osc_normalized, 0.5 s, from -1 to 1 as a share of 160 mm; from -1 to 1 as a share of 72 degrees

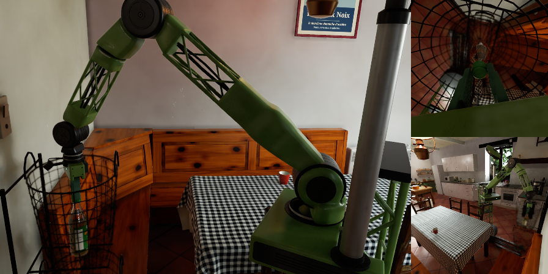R 832 234 1049, 1 1 -100, 88 -48 0, 30. Base. Camera -49 956 1594, 44 -85 -28, -88 -46 3

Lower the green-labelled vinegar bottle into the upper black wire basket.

[-0.001, -0.002, -0.063, 0.000, 0.000, 0.000, 0.61, 0.000, 0.000, 0.000]
